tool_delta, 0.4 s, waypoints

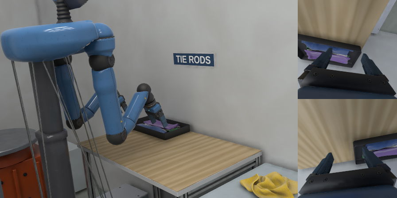R 7 553 1865, 30 92 26, -61 -3 79, 91. L -210 554 2146, 33 92 22, -61 3 79, 91. Base. Camera 1544, -2 22 98, 100 9 0

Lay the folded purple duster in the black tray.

R546476478502495499503 L545490478497494500503 B500500500
